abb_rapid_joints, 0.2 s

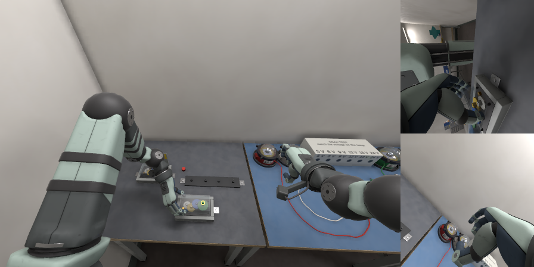R joints 138 46 70 139 67 26 -8, 468 -135 257, 36 8 -93, 91 17 37, 30, tips 13 10 91, 13 68 91, 5 37 62, -8 34 55. L joints 123 11 -17 108 -56 -49 -169, 356 160 54, 15 -62 -77, 97 24 0, 50, tips 12 -6 104, 17 -69 105, 3 -69 105, -10 -70 102. Torso joints 687. Base. Camera 135 24 628, 72 21 -66, 28 -96 0
T_ROB_R: MoveAbsJ [137.5,45.6,69.8,139.4,66.5,26.2,-7.6], vmax, fine, tool0;
T_ROB_R: g_MoveTo 29.5;
T_ROB_R: Set_thumb [12.7,10.5,90.8];
T_ROB_R: Set_index [13.2,68.4,91.3];
T_ROB_R: Set_middle [5.4,36.8,62.4];
T_ROB_R: Set_ring [-8.1,33.7,55.2];
T_ROB_L: MoveAbsJ [122.6,10.9,-16.8,108.0,-56.4,-48.7,-168.9], vmax, fine, tool0;
T_ROB_L: g_MoveTo 50.2;
T_ROB_L: Set_thumb [11.8,-6.0,104.4];
T_ROB_L: Set_index [17.5,-68.6,105.3];
T_ROB_L: Set_middle [3.3,-69.1,105.2];
T_ROB_L: Set_ring [-10.3,-69.6,102.2];
Set_torso [687.0];
Set_base [0.0,0.0,0.0];

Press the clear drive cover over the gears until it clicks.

T_ROB_R: g_MoveTo 29.7;
T_ROB_R: Set_thumb [12.5,10.0,90.7];
T_ROB_R: Set_index [13.2,68.5,91.3];
T_ROB_R: Set_middle [5.4,36.8,62.5];
T_ROB_R: Set_ring [-8.2,34.0,54.8];
T_ROB_L: MoveAbsJ [121.8,11.0,-16.7,107.6,-56.3,-48.5,-169.2], vmax, fine, tool0;
T_ROB_L: g_MoveTo 35.5;
T_ROB_L: Set_thumb [10.9,-32.0,100.5];
T_ROB_L: Set_index [17.4,-54.5,103.2];
T_ROB_L: Set_middle [3.5,-61.0,103.2];
T_ROB_L: Set_ring [-9.8,-65.1,102.2];
